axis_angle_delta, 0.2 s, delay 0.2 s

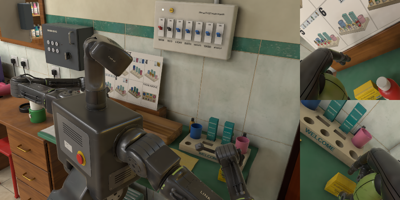R 440 -264 915, 23 7 -97, 93 28 24, 23, tips 15 20 124, 15 73 125, 6 44 74, -10 41 66, -21 39 60. L 385 517 949, 21 13 -97, -83 -50 -24, 96, tips 15 12 123, 24 -105 125, 6 -106 125, -10 -40 66, -21 -39 60. Base. Camera -384 -651 1559, 65 66 -39, 72 -69 4

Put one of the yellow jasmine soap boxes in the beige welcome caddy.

right position: 0.0 0.0 -0.9; rotation: 0.99 0.14 -0.01 0.1; gripper: 2.0; thumb: 0.0 0.1 0.0; index: 0.0 0.0 0.1; middle: 0.0 0.0 0.0; ring: 0.0 0.0 0.1; little: 0.0 0.0 0.0
left position: 0.0 0.0 0.0; thumb: 0.0 0.0 0.1; index: 0.0 -0.1 0.0; middle: 0.0 0.0 0.0; little: 0.0 0.0 0.0
base: 0.0 0.0 0.0
